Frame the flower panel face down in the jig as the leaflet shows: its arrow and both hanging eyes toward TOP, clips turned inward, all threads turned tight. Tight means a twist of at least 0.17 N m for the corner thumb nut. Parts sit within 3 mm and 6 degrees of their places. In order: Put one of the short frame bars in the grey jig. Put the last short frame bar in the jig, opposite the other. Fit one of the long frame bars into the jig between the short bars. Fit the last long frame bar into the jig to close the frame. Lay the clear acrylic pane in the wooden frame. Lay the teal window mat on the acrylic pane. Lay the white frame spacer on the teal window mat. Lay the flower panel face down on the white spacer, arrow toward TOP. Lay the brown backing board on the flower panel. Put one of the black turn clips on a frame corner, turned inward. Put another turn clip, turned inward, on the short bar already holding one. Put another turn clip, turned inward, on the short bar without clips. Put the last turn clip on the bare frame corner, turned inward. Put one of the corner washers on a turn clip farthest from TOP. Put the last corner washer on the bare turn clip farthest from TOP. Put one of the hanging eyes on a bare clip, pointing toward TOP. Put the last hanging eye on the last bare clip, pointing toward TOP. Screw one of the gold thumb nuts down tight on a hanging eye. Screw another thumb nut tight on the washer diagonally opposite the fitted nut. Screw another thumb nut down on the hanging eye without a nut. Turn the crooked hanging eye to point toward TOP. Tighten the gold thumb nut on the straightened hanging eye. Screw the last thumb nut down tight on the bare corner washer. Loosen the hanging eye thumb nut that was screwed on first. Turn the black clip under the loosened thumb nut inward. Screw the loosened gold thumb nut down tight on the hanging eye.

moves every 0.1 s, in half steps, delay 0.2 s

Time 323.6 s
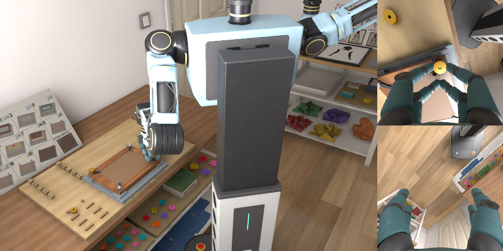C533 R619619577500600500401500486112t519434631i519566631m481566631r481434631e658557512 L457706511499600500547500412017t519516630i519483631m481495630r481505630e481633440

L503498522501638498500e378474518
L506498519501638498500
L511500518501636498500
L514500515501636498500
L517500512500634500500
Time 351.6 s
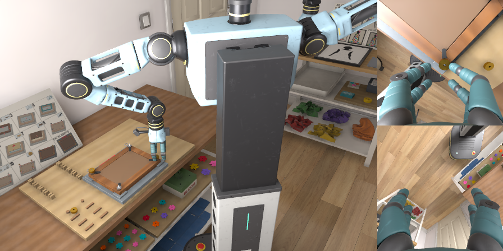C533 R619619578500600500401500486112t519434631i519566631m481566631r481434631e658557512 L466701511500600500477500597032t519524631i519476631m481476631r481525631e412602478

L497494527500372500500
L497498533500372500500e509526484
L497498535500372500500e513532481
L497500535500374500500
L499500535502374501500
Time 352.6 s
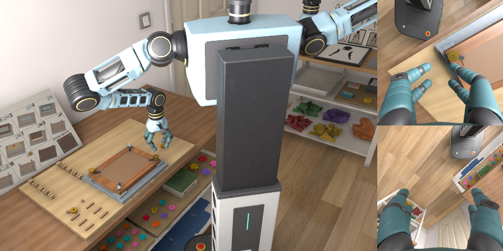C533 R619619578500600500401500486112t519434631i519566631m481566631r481434631e658557512 L465699524500600500412500452032t519524631i519476631m481476631r481525631e417613473

L499500535500374500500
L499500535502374501500
L499500535501374503500
L496498537501374503500
L497500535501374503500
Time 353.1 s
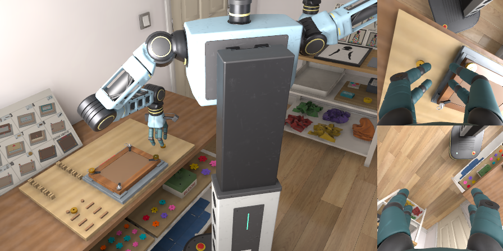C533 R619619577500600500401500486112t519434631i519566631m481566631r481434631e658557512 L464699532501600499490499401032t519524631i519476631m481476631r481525631e429627466

L497508533502382501500
L499518529502396501500
L499534521500422500500
L499546515501448503500
L500548506501472503500
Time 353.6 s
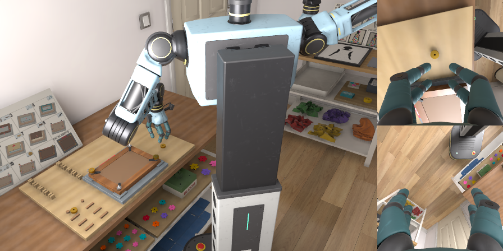C533 R619619578500600500401500486112t519434631i519566631m481566631r481434631e658557512 L464701540501600499577499436032t519524631i519476631m481476631r481525631e448643466

L499538502
L498522499
hold
hold
hold
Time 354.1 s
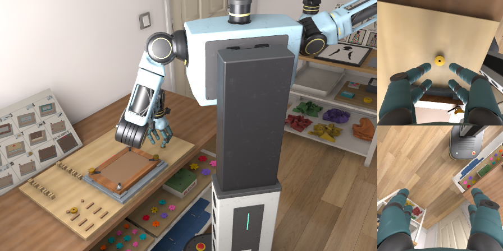C533 R619619578500600500401500486112t519434631i519566631m481566631r481434631e658557512 L463709542500600499587500451032t519524631i519476631m481476631r481525631e452645467

L499506497
L499512497
L499524497
L498532499
L498532499
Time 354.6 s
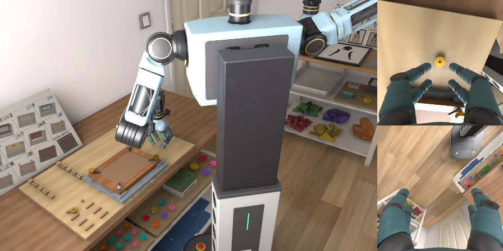C533 R619619578500600500401500486112t519434631i519566631m481566631r481434631e658557512 L463711541500600500587500451032t519524631i519476631m481476631r481525631e452645467

L499526497
L499518497
L501510498
hold
hold
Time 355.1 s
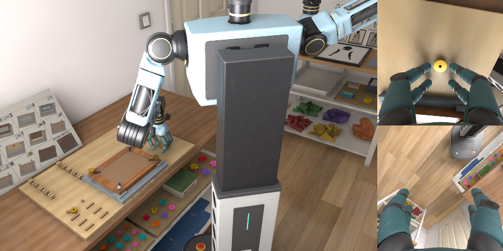C533 R619619578500600500401500486112t519434631i519566631m481566631r481434631e658557512 L463717542500600500587500451032t519524631i519476631m481476631r481525631e453646468

L499500497
Lt500495500i500505500m500504500r500495500
hold
Lt500495500i500505500m500504500
Lt500495500i500505500m500504500r500495500
Lt500495500i500505500m500504500r500495500
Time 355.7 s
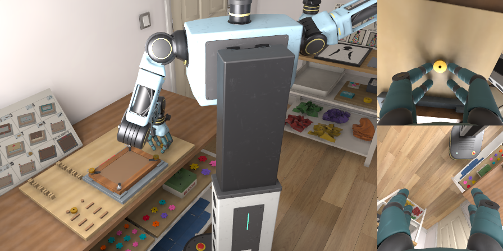C533 R619619578500600500401500486112t519434631i519566631m481566631r481434631e658557512 L463717541500600500587500451024t519520631i519479631m481479631r481521631e453646467

Lt500495500i500501500m500504500
Lt500500499m500504500r500495500
Lt500501499m500504500r500495500
Lm500504500
Lm500504500r500495500
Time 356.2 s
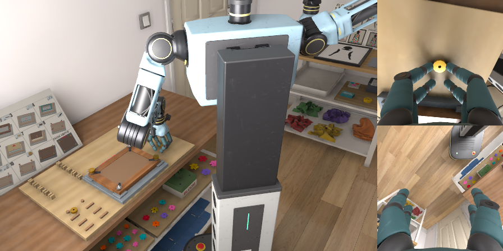C533 R619619577500600500401500486112t519434631i519566631m481566631r481434631e658557512 L463717541500600500587500451021t519518631i519481632m481484631r481515631e453646467

Lm500504500r500495500
Lm500504500
Lm500504500r500495500
Lm500504500r500496500
Lm500504500
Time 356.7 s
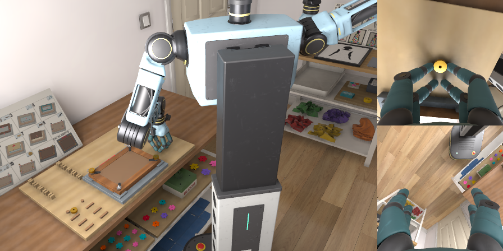C533 R619619578500600500401500486112t519434631i519566631m481566631r481434631e658557512 L463717541500600500587500451022t519519631i519481631m481490631r481508631e453646467

Li500502500m500501500
Lt500493498i500512496m500509495r500490495
Lt500487495i500521491m500518490r500481489
Lt500483493i500526488m500523486r500476485
hold
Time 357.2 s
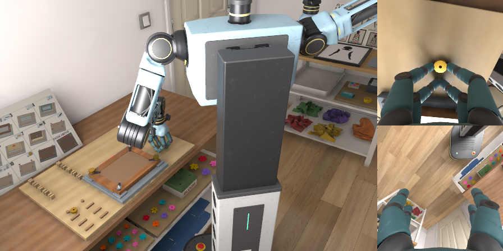C533 R619619578500600500401500486112t519434631i519566631m481566631r481434631e658557512 L463717541500600500587500451019t519518631i519483631m481493630r481505631e453646467

hold
hold
L501490498501498498500
L499478497501492498500
L499456497500476500500
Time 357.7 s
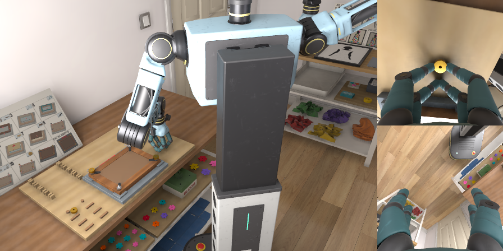C533 R619619578500600500401500486112t519434631i519566631m481566631r481434631e658557512 L463717541500600500587500451017t519517630i519484631m481494630r481504630e453646467

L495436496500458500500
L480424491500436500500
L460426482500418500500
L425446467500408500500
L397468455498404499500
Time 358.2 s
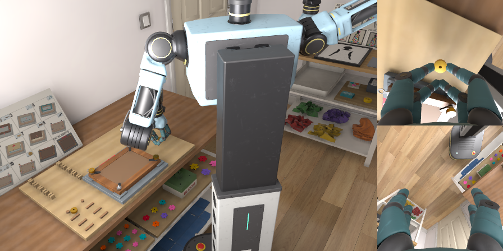C533 R619619578500600500401500486112t519434631i519566631m481566631r481434631e658557512 L461705541500600501597500477017t519517630i519484631m481494630r481504630e456646465

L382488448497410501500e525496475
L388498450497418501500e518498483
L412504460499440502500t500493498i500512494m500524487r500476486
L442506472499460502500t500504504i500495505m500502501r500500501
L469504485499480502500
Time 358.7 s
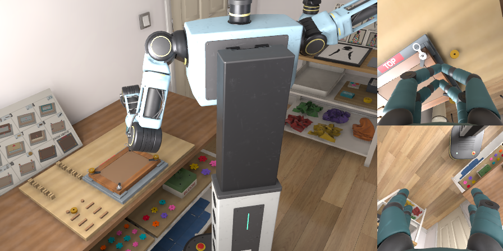C533 R619619577500600500401500486112t519434631i519566631m481566631r481434631e658557512 L440700532501600500591499542000t519508627i519497626m481494630r481504630e463645459

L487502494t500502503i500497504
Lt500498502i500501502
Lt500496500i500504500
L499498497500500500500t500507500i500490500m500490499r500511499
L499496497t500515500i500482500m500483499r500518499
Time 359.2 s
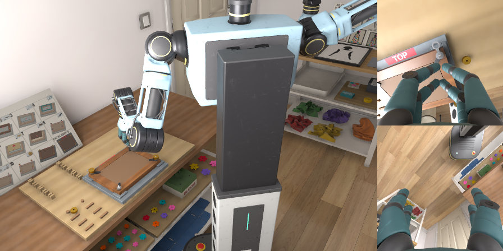C533 R619619578500600500401500486112t519434631i519566631m481566631r481434631e658557512 L435700529500600500585500553000t519509631i519494631m481493632r481506632e464645459

L499492497r500517499
L500490500i500489500
L500490500t500503500
L500492500
L499492497
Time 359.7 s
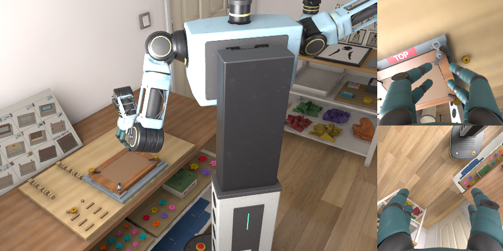C533 R619619577500600500401500486112t519434631i519566631m481566631r481434631e658557512 L435699529500600500585500553031t519524631i519477631m481477631r481523631e464645458

hold
hold
hold
L507500504500490500500
L516502509500476500500
L534502520500452500500
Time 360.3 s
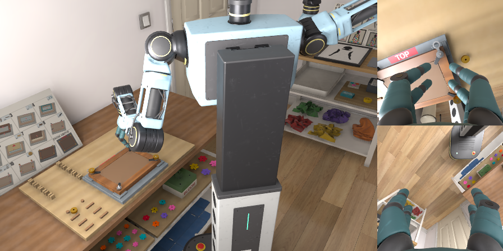C533 R619619577500600500401500486112t519434631i519566631m481566631r481434631e658557512 L435698529500600500585500553032t519524631i519475631m481476631r481525631e464645458

L548504527499430502500
L566504537500408500500
L572506543500398500500e594524554
L571516540500400500500e592516554
L560528535500414500500e580508545
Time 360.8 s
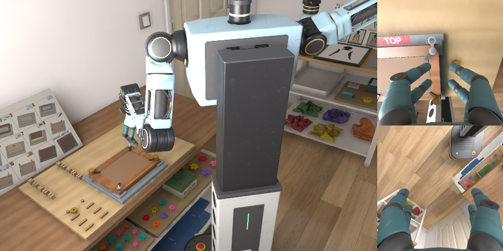C533 R619619577500600500401500486112t519434631i519566631m481566631r481434631e658557512 L442699534500600500558500581033t519524631i519475631m481476631r481525631e474649464

L544540525500436500500e561502533
L527548515500460500500
L513544506500480500500
L504534501
L501520498
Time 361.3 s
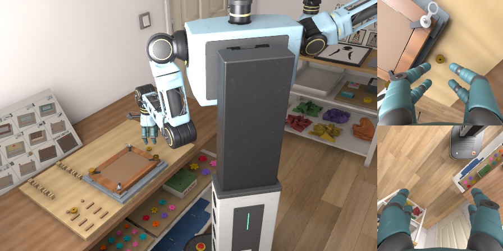C533 R619619578500600500401500486112t519434631i519566631m481566631r481434631e658557512 L455705541500600500502500600033t519524631i519475631m481476631r481525631e490652474

hold
L499502497
hold
hold
L497506497
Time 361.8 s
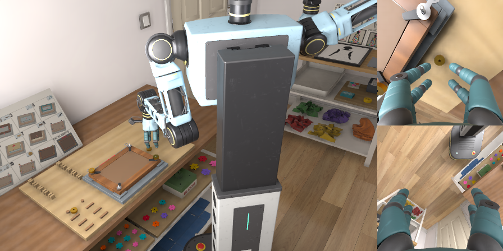C533 R619619578500600500401500486112t519434631i519566631m481566631r481434631e658557512 L455710542500600500499500600033t519524631i519475631m481476631r481525631e491651474

L497512497
L497524497
L499530497
L499532497
L499526497
L497518497
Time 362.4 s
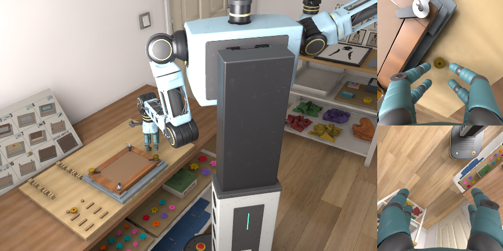C533 R619619578500600500401500486112t519434631i519566631m481566631r481434631e658557512 L455714541500600500499500600033t519524631i519475631m481476631r481525631e491651474

hold
L499504497
hold
Lt500494500i500505500m500505500r500495500
hold
Lt500494500i500505500
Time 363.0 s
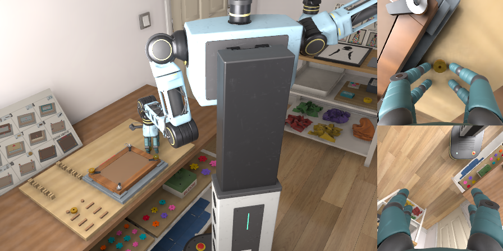C533 R619619578500600500401500486112t519434631i519566631m481566631r481434631e658557512 L455717541500600500499500600033t519524631i519475631m481476631r481525631e491652475

Lt500494500i500505500m500504500r500496500
Lt500494499i500506499m500504500r500496500
Lt500499499i500501499m500504500r500496500
Lm500504500r500496500
Lm500504500r500496500
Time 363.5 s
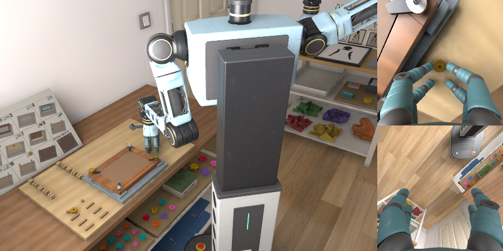C533 R619619578500600500401500486112t519434631i519566631m481566631r481434631e658557512 L455717541500600500499500600021t519518632i519480632m481482631r481518631e491652475

Lm500504500r500496500
Li500500501m500504500r500496500
Lm500504500r500496500
Lm500504500r500496500
Lm500502500r500496500
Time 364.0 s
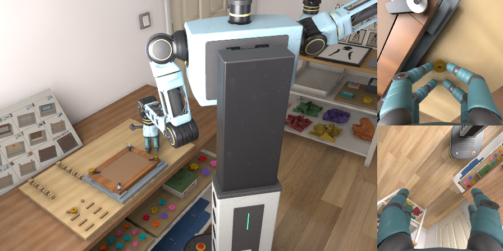C533 R619619578500600500401500486112t519434631i519566631m481566631r481434631e658557512 L455717541500600500499500600022t519519631i519480631m481488631r481513631e491652475

Li500500499m500499500r500496500
Lr500496500
Lt500494499i500511497m500508497r500493497
Lt500488496i500520493m500518492r500485492
Lt500483493i500527488m500525486r500479486
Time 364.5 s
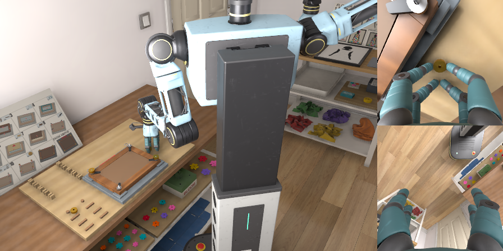C533 R619619578500600500401500486112t519434631i519566631m481566631r481434631e658557512 L455717541500600500499500600023t519519631i519480631m481490631r481507631e491652475

Lm500522487r500480487
Lm500522487r500480487
Lt500484493i500525488r500480488
hold
hold
